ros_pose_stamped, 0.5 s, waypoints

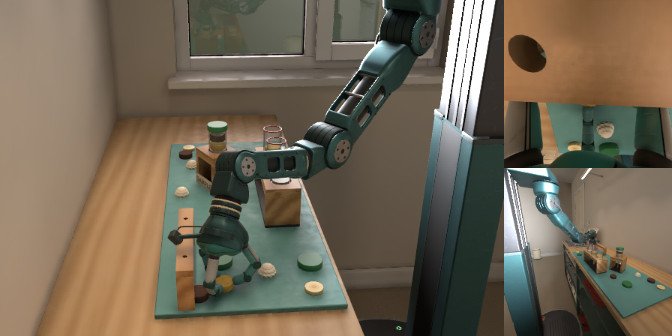R 544 360 17, 0 0 -100, -47 -88 0, 33, tips 0 -25 135, 22 12 135, -21 12 135. Base. Camera 599 1333 703, -10 -91 -40, -99 11 0
pose: {position: {x: 0.5436, y: 0.3604, z: 0.0169}, orientation: {x: 0.971, y: -0.240, z: -0.001, w: 0.001}}
gripper: {position: 0.0331}
thumb: {thumb_x: 0.0000, thumb_y: -0.0250, thumb_z: 0.1354}
index: {index_x: 0.0216, index_y: 0.0125, index_z: 0.1353}
middle: {middle_x: -0.0213, middle_y: 0.0123, middle_z: 0.1353}
base: {forward: 0.0000, left: 0.0000, turn_left: 0.000}

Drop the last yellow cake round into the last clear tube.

pose: {position: {x: 0.5445, y: 0.3608, z: 0.1348}, orientation: {x: 0.971, y: -0.240, z: -0.001, w: 0.001}}
gripper: {position: 0.0178}
thumb: {thumb_x: 0.0000, thumb_y: -0.0233, thumb_z: 0.1345}
index: {index_x: 0.0182, index_y: 0.0102, index_z: 0.1346}
middle: {middle_x: -0.0177, middle_y: 0.0101, middle_z: 0.1336}
